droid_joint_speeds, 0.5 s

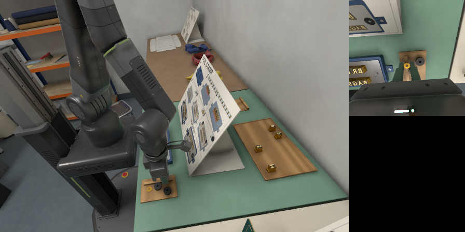R joints 35 36 116 0 27 -35, 298 -245 34, 0 0 -100, 0 -100 0, 17. Torso joints 444. Base. Camera 370 -568 541, -1 78 -62, 98 -10 -14

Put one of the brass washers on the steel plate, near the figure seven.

[-0.45, -0.31, 0.30, -0.01, 0.01, 0.46, 0.89, 0.000, 0.000, 0.000, 0.000]
